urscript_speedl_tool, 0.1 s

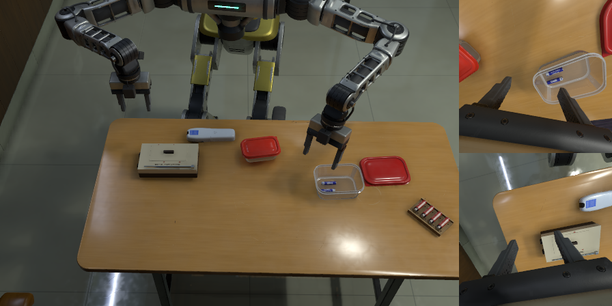R -298 1078 1073, 0 100 0, 100 0 0, 66. L 252 1142 921, -15 97 -20, 80 0 -60, 84. Base. Camera 1755, -1 77 64, 100 1 0

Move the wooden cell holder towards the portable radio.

speedl(in_tool([0.000, 0.000, 0.000, 0.00, 0.00, 0.00]), a=5) # right
rq_move(101) # right
speedl(in_tool([0.008, 0.253, -0.008, -0.20, -0.34, -0.82]), a=5) # left
rq_move(60) # left
set_base([0.000, 0.000, 0.00])
